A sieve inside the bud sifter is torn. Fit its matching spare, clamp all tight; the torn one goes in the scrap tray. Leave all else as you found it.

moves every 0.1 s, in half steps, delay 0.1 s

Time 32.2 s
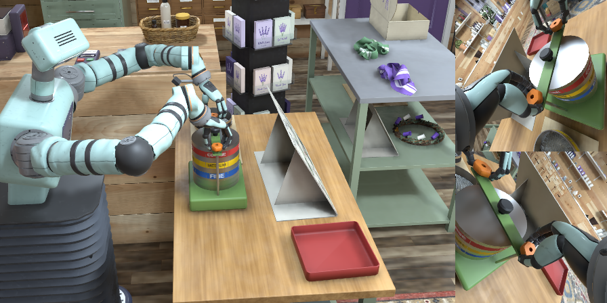C531 R490711616499600499586501551026t514520604i518559605m503559605e448675535 L487711665499600501411499546026t512479604i518440605m504441605e427685733

R508504497501390501500 L506502497501390499500
R508504497501390501500 L504502499501392499500
R508502500503396500500t499512497i500492498m501497499 L506502500501398499500t503488497i500509498m500504499
R507502501503428500500t499504499i500497499m500499499 L506502500503430500500t501496499i500503499m500501499
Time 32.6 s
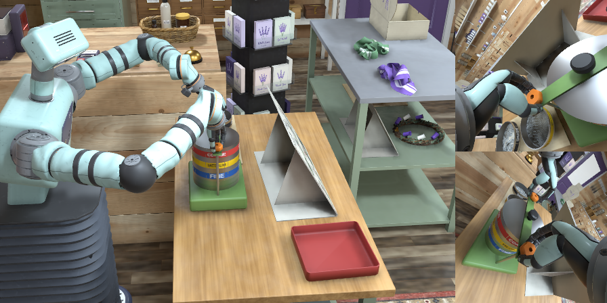C531 R490711615499600499520501598026t514520604i517559605m503559605e450686536 L487711665500600499406500465026t512479604i518441605m503441605e433673723

Rt500499500i500501500m500501500 Lt500501500i500499500m500499500
R507502504499532499500t500499500m500501500 L506502500501532501500t500501500i500498500m500498500
R506502503497582500500t499498500i500501500m500502500 L506502500499584501500t501501500i500498500m500498500
R503502503500604500500t499498500i500502500m500503500 L503502500499606501500t500501500i500497500m500497500
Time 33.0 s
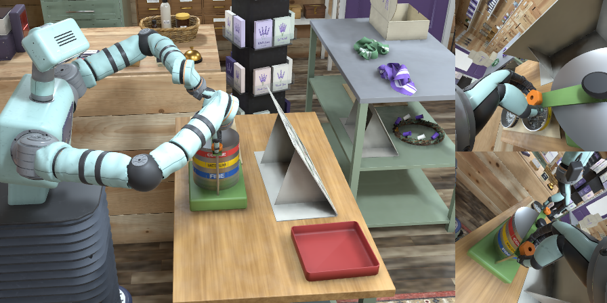C531 R491711615500600500500500600029t515518604i518561606m503560605e451687540 L488711665500600500415500448030t511482604i518440605m503440605e435669718

R503502503501608499500t500497500i500503500m500503500 L503504503500610500500t500502500
R501502501503608500500t500498500 L503504503500610500500
R504502501501608501500 L504504501499610499500t500502500m500499500
R504502501500608500500t499499500 L504502501499610499500t501501500
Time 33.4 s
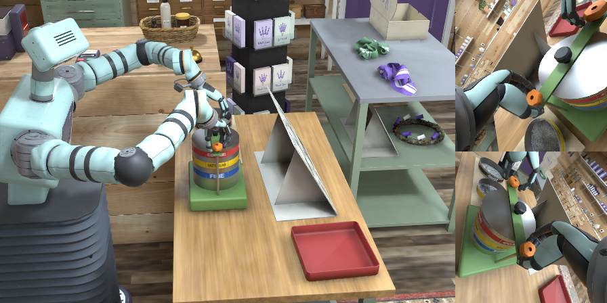C531 R491711615499600500573501569035t514516604i518563606m503563605e448677533 L487711665499600501404499526034t511484604i518437605m503438605e429683732

R504502501499608499500t499503500i500496500m500498500 L506502503500608500500t501496500i500503500m500502500
R506502500499608499500t499505500i500494500m500496500 L507504501499608501500t501495500i500505500m500504500
R506500500499602499500t499505500i500494500m500496500 L506504500499602501500t501495500i500505500m500504500
R506500500499570499500t499501500i500498499m500498500 L504502499497570500500t501500500i500501500m500499500
